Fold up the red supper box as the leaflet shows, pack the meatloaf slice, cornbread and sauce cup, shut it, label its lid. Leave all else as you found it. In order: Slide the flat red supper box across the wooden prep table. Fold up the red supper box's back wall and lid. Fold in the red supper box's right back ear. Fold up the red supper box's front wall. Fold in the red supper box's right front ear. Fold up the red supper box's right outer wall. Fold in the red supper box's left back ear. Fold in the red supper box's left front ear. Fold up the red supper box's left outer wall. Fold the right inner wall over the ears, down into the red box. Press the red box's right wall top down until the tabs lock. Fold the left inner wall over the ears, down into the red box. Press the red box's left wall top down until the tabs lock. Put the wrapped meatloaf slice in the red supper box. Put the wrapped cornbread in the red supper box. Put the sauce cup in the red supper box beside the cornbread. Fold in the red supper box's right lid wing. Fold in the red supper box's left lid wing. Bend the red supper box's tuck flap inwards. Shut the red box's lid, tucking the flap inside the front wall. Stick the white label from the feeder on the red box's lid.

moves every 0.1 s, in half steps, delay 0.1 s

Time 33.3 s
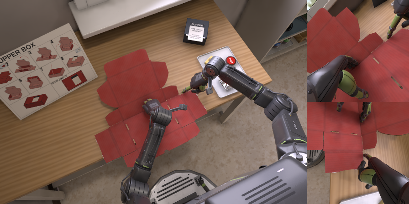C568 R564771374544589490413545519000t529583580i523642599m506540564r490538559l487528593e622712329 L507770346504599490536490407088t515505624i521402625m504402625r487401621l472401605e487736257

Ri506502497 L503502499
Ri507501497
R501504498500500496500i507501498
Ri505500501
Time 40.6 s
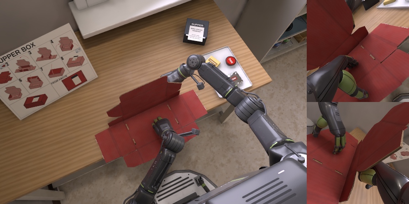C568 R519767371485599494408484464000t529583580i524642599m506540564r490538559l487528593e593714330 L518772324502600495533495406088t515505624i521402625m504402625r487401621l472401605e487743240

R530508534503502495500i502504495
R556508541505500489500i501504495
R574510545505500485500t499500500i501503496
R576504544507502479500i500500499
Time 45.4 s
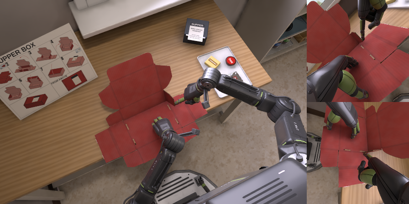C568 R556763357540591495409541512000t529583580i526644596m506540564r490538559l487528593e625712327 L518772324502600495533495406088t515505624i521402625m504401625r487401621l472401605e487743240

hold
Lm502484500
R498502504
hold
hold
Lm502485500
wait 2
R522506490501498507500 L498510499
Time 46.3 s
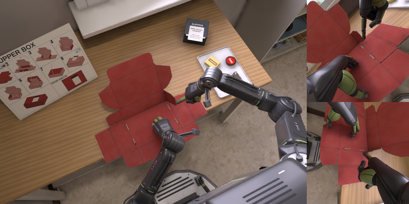C568 R555763357540591495410541512000t529583580i526644597m506540564r490538559l487528593e625712328 L518772324502600495533495406088t515505624i521402625m504401625r487401621l472401605e487743240

R545510479501498512500 L498494499488504497500
R557510473500500513500 L492486503488510497500
R555510468502502514500 L486480507490518498500m500502500
R537510458504504511500 L480482506489526499500m498510501
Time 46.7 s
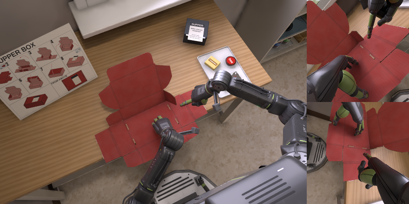C568 R565765353532594496406533512000t529583580i526644597m506540564r490538559l487528593e641710320 L517770325502599489528489405096t515505624i521402625m506387625r487401621l472401605e485742243

R521508446501506507500 L474488508488532501500m498513500
R514510442501508507500 L472492509490534502500m499510500
R514510442501508507500 L474494508490534502500
R514510441500508509500 L475494506490534502500m500502500
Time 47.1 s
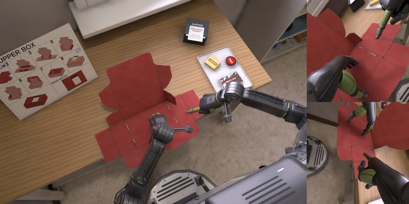C568 R569767342526596496405526517000t529583580i526644597m506540564r490538559l487528593e650708313 L511768326497598482504482402089t515505624i521402625m504400625r487401621l472401605e478738248

R514510441502508510500 L476492509490534502500
R514510442503508508500 L474492508490534502500
R514510442501508507500 L474492508490534502500
R510510441501508507500 L474494508490532502500
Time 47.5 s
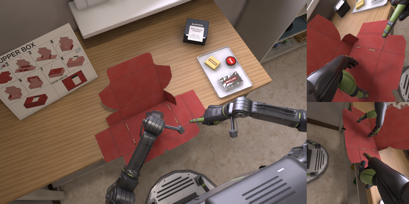C568 R572769329519598496405520523000t529583580i526644597m506540564r490538559l487528593e659704306 L506766328489596476479474406088t515505624i521402625m504401625r487401621l472401605e471734253

R504510440502508505500 L475494506490532502500
R497508441501510503500 L477494507490534502500
R492508441501510503500 L477494507490534502500
R492510441501508503500 L475494506490534502500
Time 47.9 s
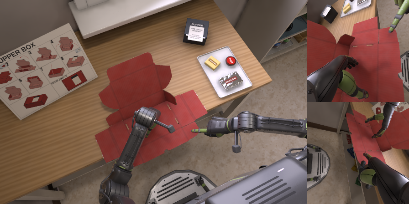C568 R573771316515599495406516530000t529583580i526644597m506540564r490538559l487528593e662705301 L501764330481594473456467417088t515505624i521402625m504401625r487401621l472401605e467729258

R490510440501508503500 L475492506489534504500
R484512444501508503500 L475492506489532504500
R478514448501510503500 L477494507490532502500
R467518456501510503500 L482506505493522501500
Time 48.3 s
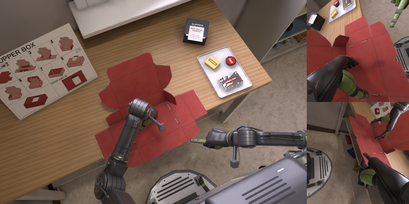C568 R569773304512599495408513536000t529583580i526644597m506540564r490538559l487528593e661712293 L495763331471591471437459433088t515505624i521402625m504401625r487401621l472401605e465723263

R458520463503510504500 L490518502497512501500
R455520464503510504500 L496526498
R455520464502510505500 L499528497
R454520465502510505500 L501530498
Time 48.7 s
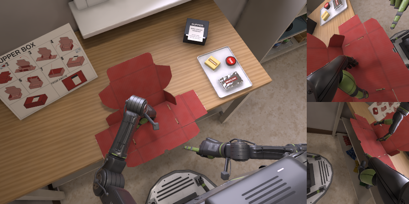C568 R560777296509599496411510544000t529583580i526644597m506540564r490538559l487528593e653724284 L493767332468591472432457440088t515505624i521402625m504401625r487401621l472401605e465723263

R458518467503510504500 L501530498
R474512479 L498528495i499497500
Li499494499m500496500
Li499492499m500495500
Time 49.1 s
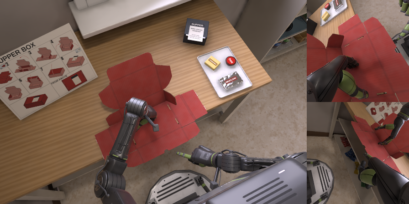C568 R553780290507600496413508549000t529583580i526644597m506540564r490538559l487528593e648730278 L494768333470592474431461439083t515505624i521408626m504405625r487401621l472401605e465724263

L493524492i500490498m500494500
Li500489498m500493500
Li500488498
R488516497503502504500 Li499487498m499493500
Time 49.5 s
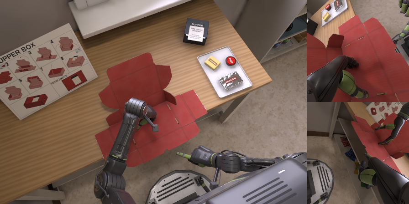C568 R553780290507600496413507549000t529583580i526644597m506540564r490538559l487528593e648730278 L494768333471592475431461439084t515505624i521407626m504404625r487401621l472401605e465724263

R469546490505506509500 Li499486497m499492500
R465556499506506511500e481518475 Li499485497
R474540523506504511500 Li499485496m499492500
R484520548505502509500 Li499484495
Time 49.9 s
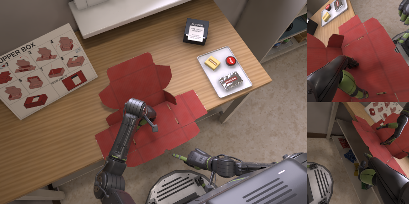C568 R548788290500600500414500552000t529583580i526644597m506540564r490538559l487528593e644733274 L493768332471592475431461439086t515505624i521406627m504402625r487401621l472401605e465724262

R490512559504500506500
R496492547503498504500 Li499483493
R503460517499496502500 Li500482493
R505438509498494499500i500501498 Li500480492
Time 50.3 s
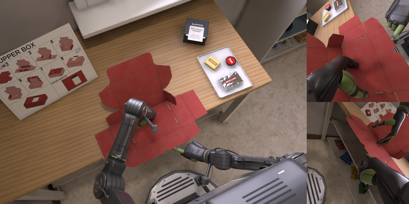C568 R546787299496600502414496551000t529583580i527643598m506540564r490538559l487528593e645732280 L493768332471592475431461439086t515505624i521405627m504402625r487401621l472401605e465724262

R500430518498488495500i500504494 Li500479491
R493432534496486494500i499504494 Li500479490
R485438546496486494500i498505493 Li500481491m500494501
R478450556494490493500i497507491 Li500484491
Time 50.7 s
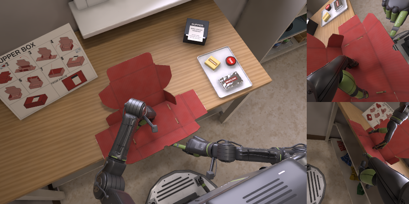C568 R546775303501600500410501543000t529583580i528642598m506540564r490538559l487528593e643729292 L493768332471592475431461439088t515505624i521402626m504401625r487401621l472401605e465724262

R471460562494496493500i496507491
R467476562495500491500i495505494 Li500494497
R468492560494500489500i494503497 Li500498500m499491501
R470504555492502488500i494501500 Li500501502m499490501
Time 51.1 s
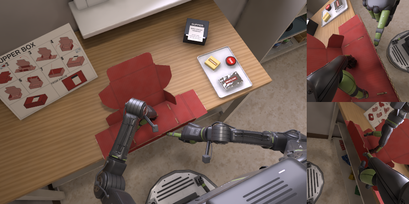C568 R542768315509600496408509539000t529583580i527643597m506540564r490538559l487528593e633730304 L494768333470592475431462439092t515505624i521393620m504404625r487401621l472401605e465724262

R475514548495502487500i494499502 Li500503503
R482514534496502489500i495500500 Li500503503m499489500
R492510518i496502498 Li501504503m499488499
Ri497505494 Li501505503
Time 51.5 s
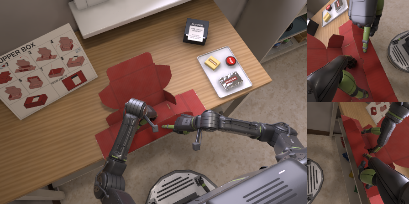C568 R537769322515599494408516537000t529583580i526640601m506540564r490538559l487528593e627730308 L494768333471592476431462438091t515505624i520393622m503403626r487401621l472401605e465724262

R498512510i498508490 Li502507503m500488499
R503504499501506498500i497504494 Li502508503
R514492475504506506500i495504494 Li502509503
R523488460505504509500i495504494e542494476 Li502510503m500490499
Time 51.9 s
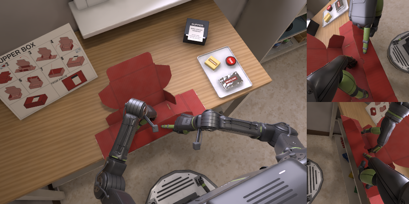C568 R538769321512599495408513538000t529583580i527644596m506540564r490538559l487528593e630730306 L494768333471593476431463438092t515505624i520395624m504401626r487401621l472401605e465724262

R525494456505502509500e543492474 Li502511503
R523502464504502506500i500504494 Li502512503
R521508474500502504500i503504495 Li502513503
R520512481501502503500i506504495 Li501514503
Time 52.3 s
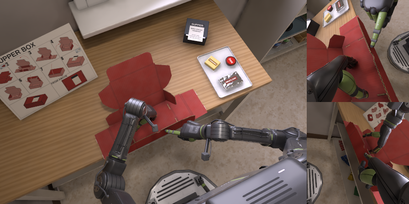C568 R543768313505600498408505539000t529583580i524646594m506540564r490538559l487528593e639728300 L494768333472593476431463438091t515505624i521396624m504401626r487401621l472401605e465724262

R519512482501500503500i508503495 Li501515503
R529508494498496499500i507503494 Li501516503m499490498
R549502514497490492500i500497503 Li501516503
R563498525495484487500i495495507 Li501512502m499491499
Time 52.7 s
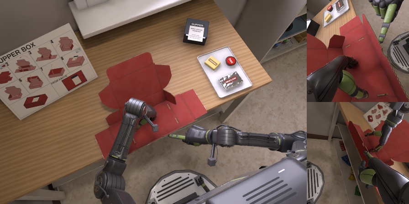C568 R550769311505600498407505537000t529583580i533650588m506540564r490538559l487528593e647723300 L494768333471593476431463438088t515505624i522404626m504400625r487401621l472401605e465724262

R566498529496482485500i494495508
R565498530496482485500 L493524490490500507500i500499499
R565498530494480484500i499498502 Li499491498
R549498523494486489500 Li499490498m500493502
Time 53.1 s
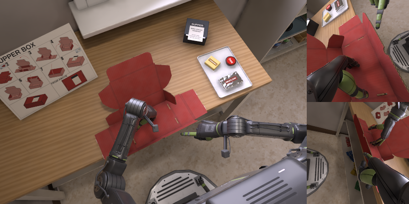C568 R565769317516599497404517524000t529583580i527644596m506540564r490538559l487528593e655709305 L494769333471592476431462438084t515505624i522412627m504400623r487401621l472401605e465724263

R524500511 Li499491499
Li499491499m500493503
L492524488i499491499
Li499490498m500494503
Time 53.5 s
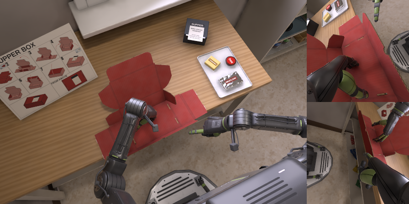C568 R570769319520598496404520520000t529583580i527643597m506540564r490538559l487528593e657706306 L494768333471593476431462438087t515505624i521406627m504400624r487401621l472401605e465724262

hold
Li500493498
hold
R498500499 Lm500494501
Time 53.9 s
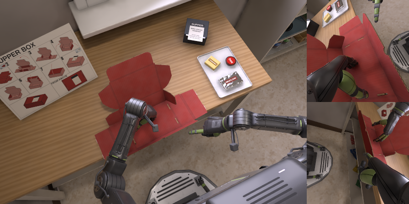C568 R570769319520598496404520520000t529583580i527643597m506540564r490538559l487528593e657706306 L494768333471593476431462438090t515505624i520399625m504401626r487401621l472401605e465724262

Li500498498
R498502499 Li501498499
Li501499499
Li500501500
R501502503499496497500 Li500502501m501494501
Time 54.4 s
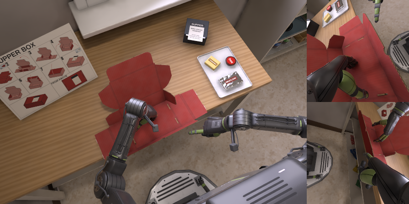C568 R570769319520598496404520520000t529583580i527643597m506540564r490538559l487528593e657706306 L494768333471593476431462438090t515505624i521398624m504401625r487401621l472401605e465724262

R514508522499488488500 Li500503501
R524514542498480481500 Li500503501
R522510552498478481500 Lm501495501
R513500557499480484500 Li500504501
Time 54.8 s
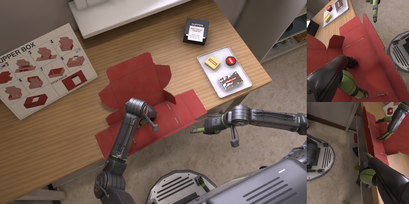C568 R574771325530596497405530509000t529583580i527643597m506540564r490538559l487528593e654706310 L494768333471593476431463438090t515505624i521399625m504401626r487401621l472401605e465724262

R503490561499480488500
R491482562499482493500
R476480562500482496500 Li500505501
R463482556501482498500
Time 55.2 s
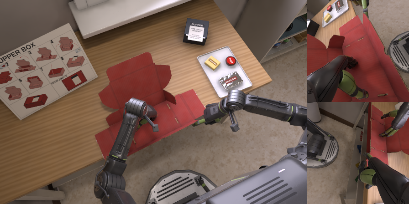C568 R574768339537593502407537495000t529583580i527643597m506540564r490538559l487528593e647707317 L494768333471593476431463438089t515505624i521399625m504402626r487401621l472401605e465724262

R455486550500482500500i499500501
R448488544500480500500i498499502 Li500504501
R441490537500478500500i497499502 Li500500501m500494501
R436492528500476500500i496501499 Li500498500
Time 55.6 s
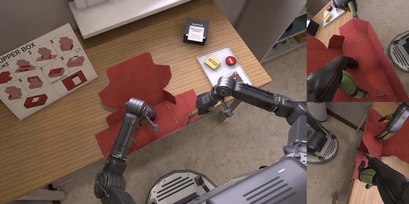C568 R564765350536593507409537481000t529583580i527642599m506540564r490538559l487528593e634710324 L494768333471593476431462438087t515505624i521405626m504401625r487401621l472401605e465724262

R435496516500472500500i497503496 Li500497499
R433498506502468501500i498504494 Li500496499
R441502495502470501500i501504495 Li500496499
R448504484500474500500i503504494 Li500496499
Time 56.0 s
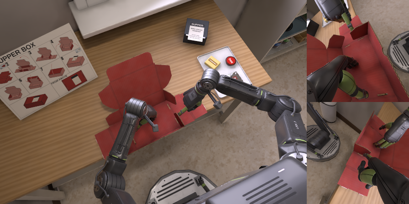C568 R550764353534593515416537461000t529583580i524643597m506540564r490538559l487528593e620712329 L494768333471593476431462438088t515505624i521404626m504401625r487401621l472401605e465724262

R459506474500482500500i506503495 Li500496499
R470506470500488500500i507502497 Li500495499m500495501
R485504480500494500500i506500501 Lm500496501
R494502493i502496506
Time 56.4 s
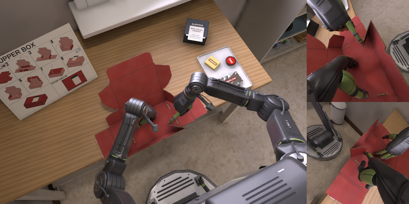C568 R542765348532593519421537451000t529583580i530646592m506540564r490538559l487528593e614713330 L494768333471593476431462438088t515505624i521403626m504400625r487401621l472401605e465724262

Ri498496506 Lm500496502
Ri493492509 Li500495499m500497502
Ri490495505
R503500504i490501498
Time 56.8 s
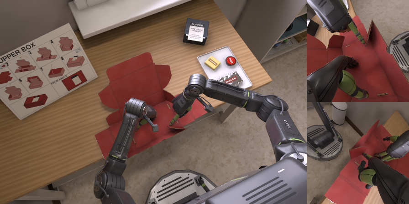C568 R542765348532593520421537451000t529583580i527640601m506540564r490538559l487528593e614713330 L494768333471593476431462438088t515505624i521403626m504400625r487401621l472401605e465724262

R517494521502504496500i494504494
R530490536503510495500i501505494 Li501494498
R536492532504510495500i507505494 Lm500498502
R535496519502508496500i507502498
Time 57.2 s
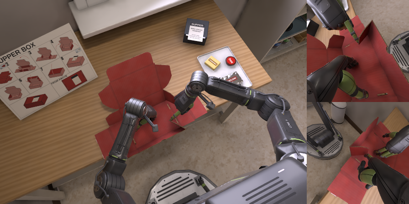C568 R547764353535592519420540455000t529583580i520643597m506540564r490538559l487528593e617711330 L494768333471593476431462438089t515505624i521402625m504400625r487401621l472401605e465724262

R533498511501506498500i505500500
R532500508501506498500i502499502
R532500506501508498500
R529500505501506498500 Li500496500
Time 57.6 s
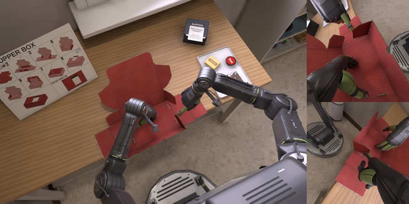C568 R554763355537591518418541460000t529583580i527644596m506540564r490538559l487528593e623710329 L494768333471593476431462438089t515505624i521401625m504401625r487401621l472401605e465724262

R518500504
hold
Li500496499
Lm501498502
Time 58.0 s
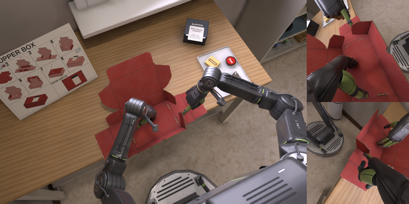C568 R558763356538591518418542461000t529583580i527644597m506540564r490538559l487528593e625710329 L494768333471593476431463438089t515505624i521401626m504401625r487401621l472401605e465724262

R498502499500502500500
R512502492499512502500
R533502482499526506500
R543504478499534511500 Lm500498501
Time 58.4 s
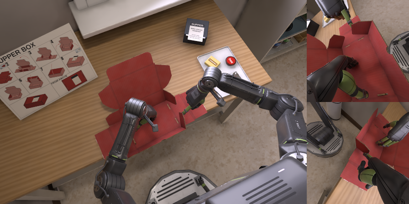C568 R560763355538591515415541467000t529583580i527644597m506540564r490538559l487528593e630710327 L494768333471593476431463438089t515505624i521401626m504401626r487401621l472401605e465724262

R544504476499536513500 Li499496498
R544504476499538513500
R546504477499538511500
R546504477499536511500 Li500497499
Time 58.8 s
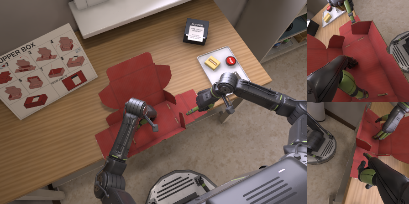C568 R570764349532595504406532492000t529583580i527644597m506540564r490538559l487528593e645707319 L494768333471593476431462438089t515505624i521401625m504401625r487401621l472401605e465724262

R544504476499536511500
R535510463498532508500 Li500497500m501499502
R523520447497524505500
R508532431499516502500
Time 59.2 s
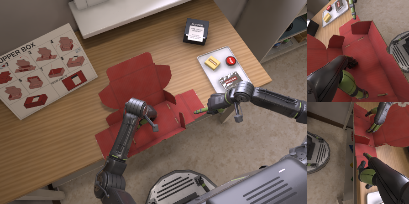C568 R578766342525597496405525516000t529583580i527644597m506540564r490538559l487528593e657701310 L494768333471593476431462438089t515505624i521401625m504401625r487401621l472401605e465724262

R494544422500510500500
R490564445500508500500 Li500497499
R490584484500508504500
R479566517
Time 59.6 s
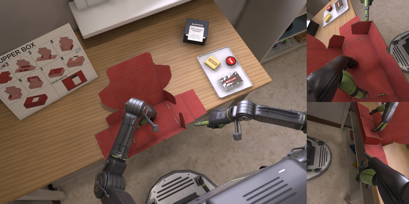C568 R578777329524597494406524524000t529583580i527644597m506540564r490538559l487528593e658707305 L494768333471593476431463438089t515505624i521401625m504401625r487401621l472401605e465724262

R460528534501502503500
R463494531502500501500 Li500498499
R484478515502496501500 L491526487i500498500
R498470510
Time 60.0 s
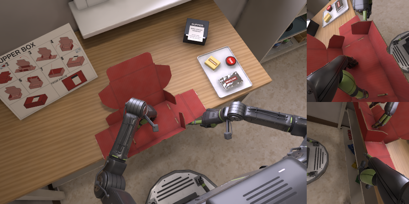C568 R572782334522597494406523525000t529583580i528642599m506540564r490538559l487528593e653711307 L494768333471593476431462438088t515505624i521401625m504401625r487401621l472401605e465724262

R500468509501498503500i497504494
R505468513500496504500i494504494
R512470521502496505500i492504494
R519474531502498505500i490505492 Lm501499501
